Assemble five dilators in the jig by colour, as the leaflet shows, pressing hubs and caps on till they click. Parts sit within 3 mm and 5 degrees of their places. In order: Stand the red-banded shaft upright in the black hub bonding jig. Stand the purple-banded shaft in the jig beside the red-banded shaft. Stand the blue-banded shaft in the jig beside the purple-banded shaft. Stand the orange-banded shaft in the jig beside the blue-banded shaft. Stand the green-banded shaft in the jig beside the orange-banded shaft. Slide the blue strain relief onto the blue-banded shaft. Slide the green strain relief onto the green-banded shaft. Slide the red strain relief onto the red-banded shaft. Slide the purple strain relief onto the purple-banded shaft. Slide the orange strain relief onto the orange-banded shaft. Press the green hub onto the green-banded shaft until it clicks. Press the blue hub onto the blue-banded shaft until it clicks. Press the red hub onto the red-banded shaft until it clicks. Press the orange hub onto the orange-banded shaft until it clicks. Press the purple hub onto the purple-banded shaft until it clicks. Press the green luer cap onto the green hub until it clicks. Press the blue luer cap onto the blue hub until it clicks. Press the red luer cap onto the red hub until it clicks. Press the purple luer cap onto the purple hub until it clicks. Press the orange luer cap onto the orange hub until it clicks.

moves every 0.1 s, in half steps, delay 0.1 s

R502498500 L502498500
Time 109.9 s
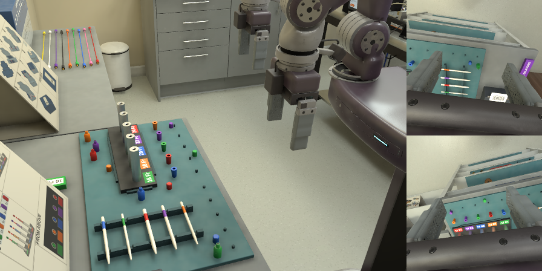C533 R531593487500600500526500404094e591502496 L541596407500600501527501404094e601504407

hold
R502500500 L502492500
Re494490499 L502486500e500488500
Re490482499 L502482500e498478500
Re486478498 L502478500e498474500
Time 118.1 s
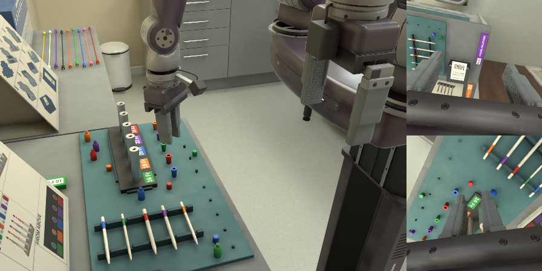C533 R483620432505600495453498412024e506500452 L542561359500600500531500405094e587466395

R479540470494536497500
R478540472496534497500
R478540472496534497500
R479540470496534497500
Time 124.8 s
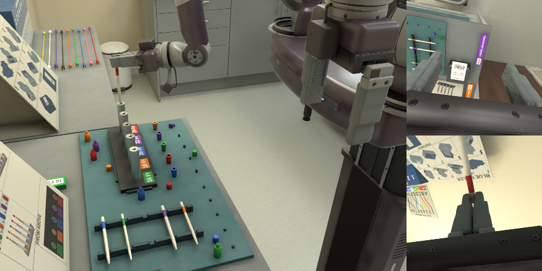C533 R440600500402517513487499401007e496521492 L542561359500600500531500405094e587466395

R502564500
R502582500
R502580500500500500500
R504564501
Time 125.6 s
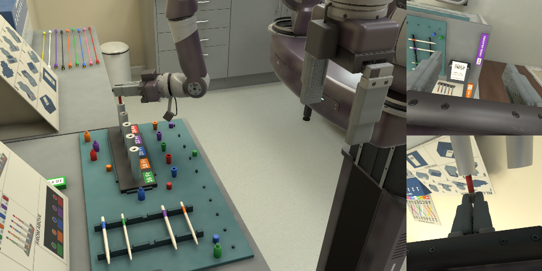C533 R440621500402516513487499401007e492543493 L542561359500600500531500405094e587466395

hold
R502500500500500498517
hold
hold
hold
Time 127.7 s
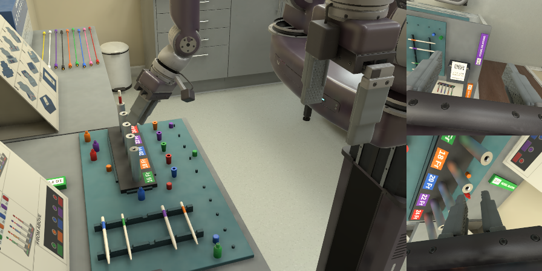C533 R461622454451586485458462418024e501504467 L543561359500600500531500405094e587466395

R545522420498526449500
R545522420503530454500
R545522420507534459500
R546530416508540465500
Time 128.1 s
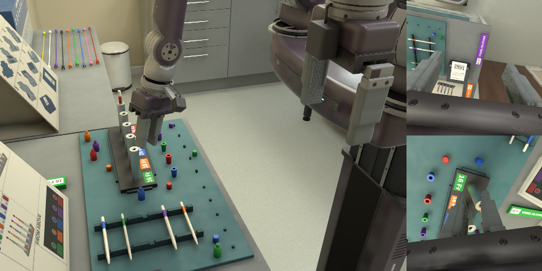C533 R469628438482598491432481429024e501506455 L542561359500600500531500405094e587466395

R542540418503544470500
R533554434489544478500
R522562453478544484500
R512566476479534491500
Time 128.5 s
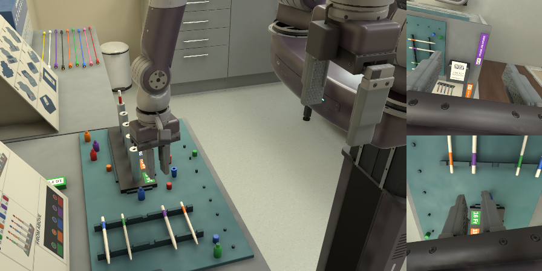C533 R478637421502600494412499453024e501516443 L542562358500600500531500405094e587466395

R504560490487520494500
R503536496
R502512498496502499500
hold
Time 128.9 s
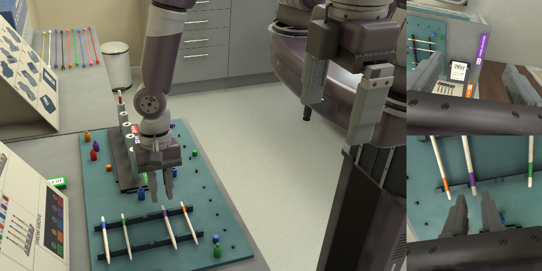C533 R479649417506599484405501469024e498527442 L542561359500600500531500405094e587466395

hold
hold
hold
R499500504
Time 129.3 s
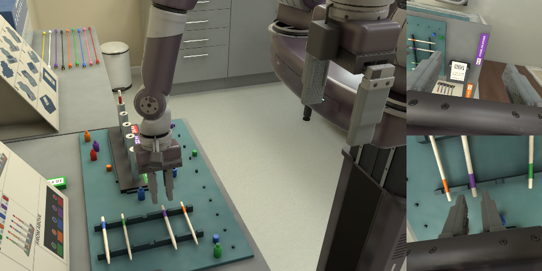C533 R480649417506598483405500469024e498528443 L543561358500600500531500405094e587466395

hold
hold
hold
R502514502
R502528502500502500500
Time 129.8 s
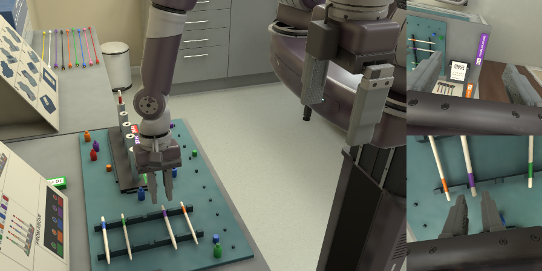C533 R479649417506598483405500469024e498528443 L542561358500600500531500405094e587466395

R502532502
R502528502
R502516502
R502504502
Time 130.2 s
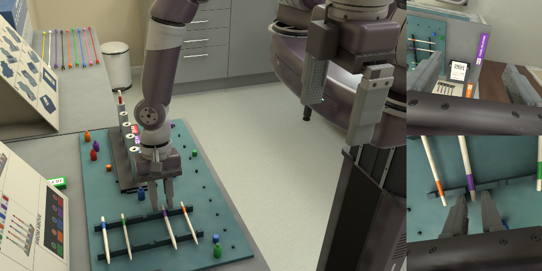C533 R479656418506598484405501470024e497534442 L542561358500600500531500405094e587466395

hold
hold
R500498500500500502476
hold
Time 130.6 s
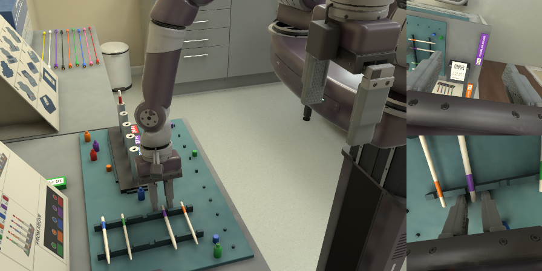C533 R479657418506598483405501470024e497535443 L543561358500600500531500405094e587466395

hold
R502498502
R502494502500498500500
R501466504504494501500
R501438506508488503500
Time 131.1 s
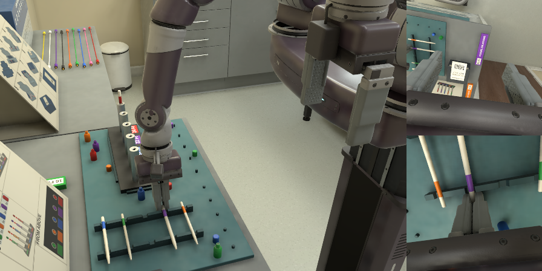C533 R479656418505598483405500470006e497534442 L542561358500600500531500405094e587466395

R500426512515472508500
R497426520518458511500
R489424529516452515500
R484424538507452519500
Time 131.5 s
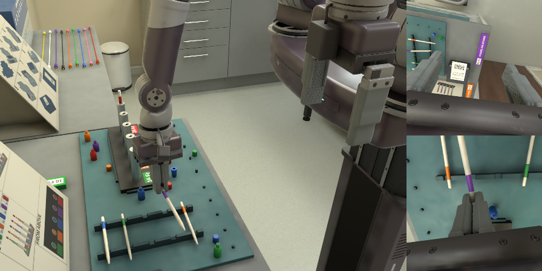C533 R478642420502600492412498452006e500520441 L543561358500600500531500405094e587466395

R478426547498454526500
R473432554491456531500
R470438560490460537500e507440554 Le500502500
R467444566493464541500e505450556
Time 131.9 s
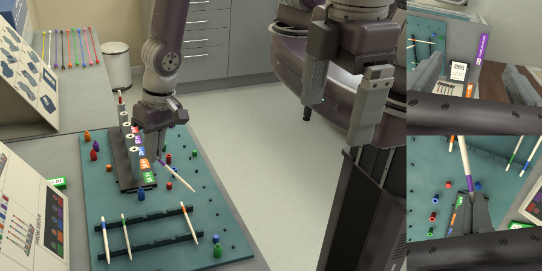C533 R473626429485598490436483425006e504505449 L542561358500600500531500405094e587466395

R462448569497470546500
R462448569500476549500
R465448567506480552500
R465450565509482554500
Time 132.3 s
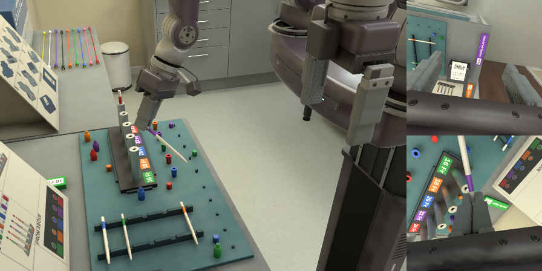C533 R466615442457588480464463414006e505496461 L542561359500600500531500405094e587466395

R465448565511486555500
R465446567516490553500
R467448568520494552500
R469448568524496553500
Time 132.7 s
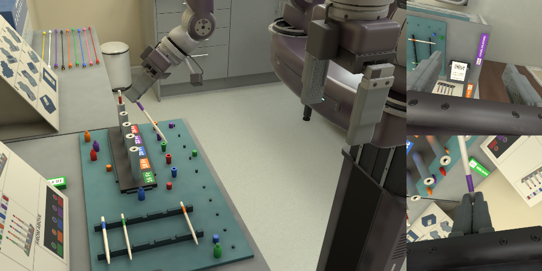C533 R458603457429568480490461408006e505495470 L543561359500600500531500405094e587466395

R468444572528500551500
R467442576530502550500
R467446580535506546500
R467458580534510542500
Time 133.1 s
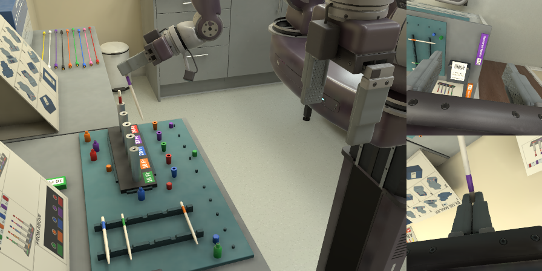C533 R451592472409541489503479402006e503499479 L542561359500600500531500405094e587466395

R474500563525510532500
R486544538515508523500
R495552517
R501538504503502505500
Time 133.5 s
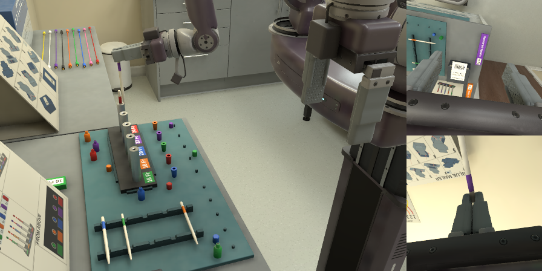C533 R445592485402519500500498400006e497512485 L543561359500600500531500405094e587466395

R504528501
R504524501
R504514501
hold
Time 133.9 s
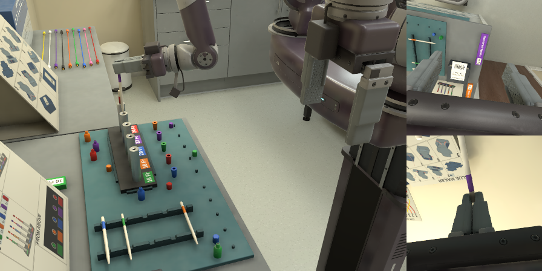C533 R445599485401517501499500400006e494521485 L542561359500600500531500405094e587466395

hold
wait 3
R502498498
hold
hold
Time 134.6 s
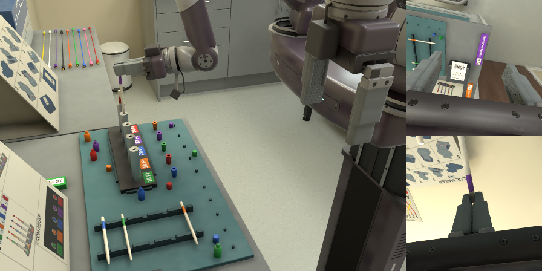C533 R445600485401517501499500400006e494521485 L542561359500600500531500405094e587466395

hold
R502530500
R502564500
R502580500
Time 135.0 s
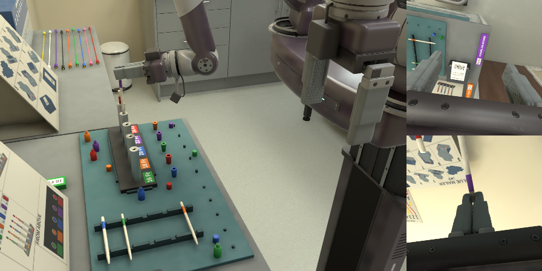C533 R445604485401517501499500400006e493524485 L543561359500600500531500405094e587466395

R502580500
R502564500
R504544499
R504522499
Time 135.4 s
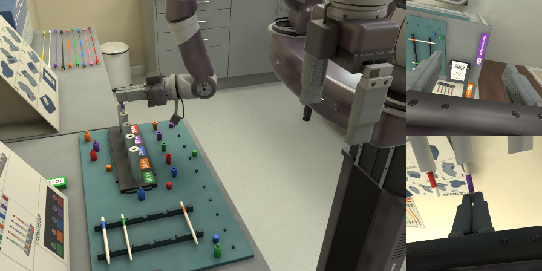C533 R445619485401516501499500400006e490541485 L542561359500600500531500405094e587466395

hold
hold
R504500501500500500518
hold
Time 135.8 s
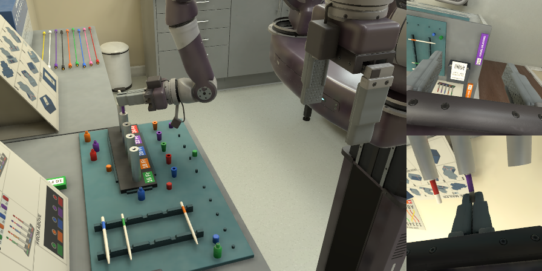C533 R445621485401517501499500400009e490544485 L542561359500600500531500405094e587466395

R502498500
hold
R502492500498500498500e494492501
R502462498499500496500
R502434490498498489500
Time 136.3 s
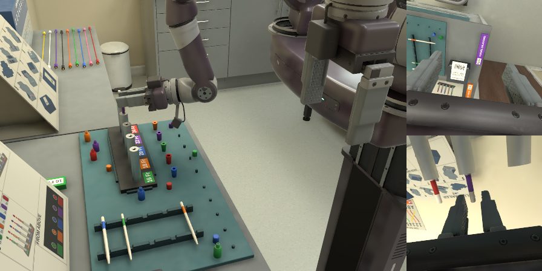C533 R445621485402518501499499400024e490543485 L542561359500600500531500405094e587466395

R504442462483494479500
R507466432469492469500
R509496418466492460500
R510518416467494454500
